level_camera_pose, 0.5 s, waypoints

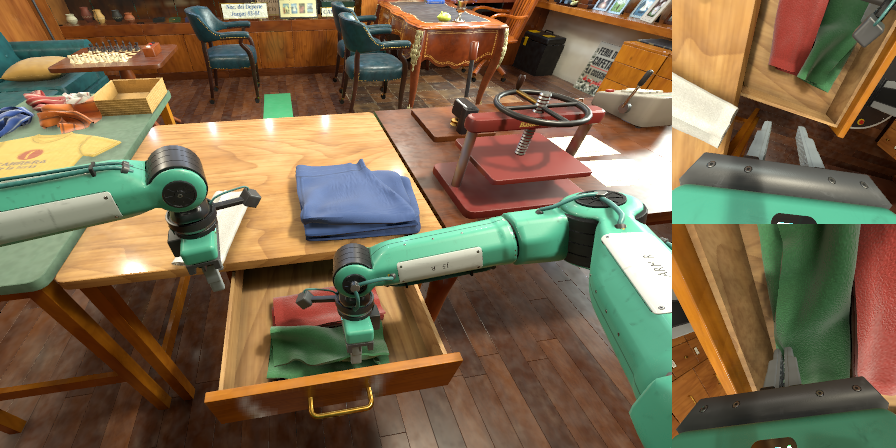R 39 610 281, 4 97 -26, -12 26 96, 3. L -216 445 353, 0 100 0, 31 0 -95, 37. Base. Head -8 42. Camera 1309, 0 67 74, 100 0 0
R510653320504597474488526596003 L446611338500600500531500405037 B500500500 E500500

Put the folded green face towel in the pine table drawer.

R510655320504597474488526596004
